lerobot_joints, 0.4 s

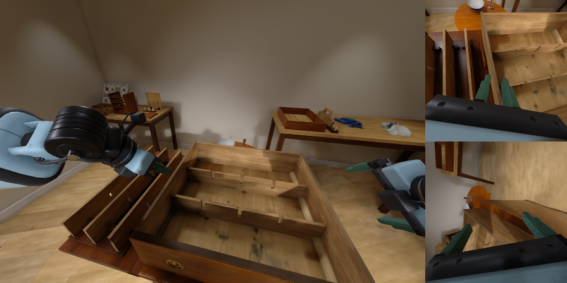R joints 91 63 -46 131 -121 92 120, 509 -299 1071, 67 -1 -74, -67 -45 -60, 110. L joints 122 67 -77 133 -102 75 46, 474 233 1080, 57 -24 -79, -38 -92 0, 24. Torso joints 418. Base. Head 13 30. Camera 196 20 1351, 85 19 -50, 22 -98 0
{"right_j1.pos": 91.4, "right_j2.pos": 63.2, "right_j3.pos": -46.4, "right_j4.pos": 130.9, "right_j5.pos": -121.2, "right_j6.pos": 92.3, "right_j7.pos": 119.8, "right_grip.pos": 100, "left_j1.pos": 121.8, "left_j2.pos": 67.1, "left_j3.pos": -77.5, "left_j4.pos": 132.9, "left_j5.pos": -102.3, "left_j6.pos": 74.5, "left_j7.pos": 46.1, "left_grip.pos": 22, "t1.pos": 418.2, "forward.pos": 0.0, "left.pos": 0.0, "turn_left.pos": 0.0, "pan.pos": 12.5, "tilt.pos": 29.8}

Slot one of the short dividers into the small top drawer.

{"right_j1.pos": 91.3, "right_j2.pos": 63.2, "right_j3.pos": -46.5, "right_j4.pos": 130.8, "right_j5.pos": -121.2, "right_j6.pos": 92.2, "right_j7.pos": 119.8, "right_grip.pos": 100, "left_j1.pos": 120.6, "left_j2.pos": 71.6, "left_j3.pos": -77.5, "left_j4.pos": 134.6, "left_j5.pos": -108.4, "left_j6.pos": 80.5, "left_j7.pos": 57.9, "left_grip.pos": 22, "t1.pos": 418.2, "forward.pos": -0.1, "left.pos": 0.0, "turn_left.pos": 0.0, "pan.pos": 12.5, "tilt.pos": 29.8}
